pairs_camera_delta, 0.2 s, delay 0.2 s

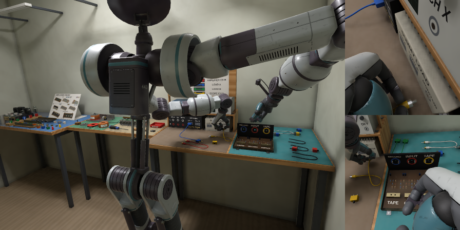R 431 40 1128, -54 79 28, 55 7 83, 10, tips 24 37 134, 26 79 135, 9 54 92. L 385 111 1543, 54 79 30, 80 -35 -49, 0, tips 25 -44 134, 27 -70 136, 8 -56 78. Base. Camera 1383, -6 -97 -24

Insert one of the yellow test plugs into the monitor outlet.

R: position x=+0 y=+0 z=+0 grip=+1 thumb thumb_x=+1 thumb_y=-1 thumb_z=+0 index index_x=+0 index_y=+0 index_z=+0 middle middle_x=+0 middle_y=+0 middle_z=+0 | L: position x=+9 y=-7 z=+16 rotation rx=-1.2 ry=+0.6 rz=+0.7 thumb thumb_x=+1 thumb_y=-14 thumb_z=-7 index index_x=+2 index_y=+12 index_z=-8 middle middle_x=+0 middle_y=+0 middle_z=+0 | base forward=+0 left=+0 turn_left=+0.0
